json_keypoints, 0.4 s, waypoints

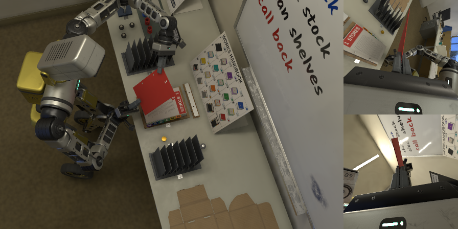R 352 45 180, 58 29 76, 60 48 -64, 0. L 432 147 330, -1 -80 -61, -60 -48 64, 1. Base. Camera 501 -643 1916, 1 35 -94, 99 15 6
{"right": {"points": [282.1, 10.1, 89.2, 346.0, 39.7, 186.9, 358.2, 49.6, 173.8]}, "left": {"points": [433.2, 242.1, 403.1, 425.7, 141.5, 337.2, 438.3, 151.7, 323.6]}, "base": [0.0, 0.0, 0.000]}

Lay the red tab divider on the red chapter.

{"right": {"points": [282.2, 10.1, 89.1, 346.0, 39.7, 186.9, 358.0, 49.4, 174.1]}, "left": {"points": [434.7, 251.8, 411.7, 423.3, 147.9, 350.1, 444.2, 164.9, 327.6]}, "base": [-0.1, 0.0, 0.000]}
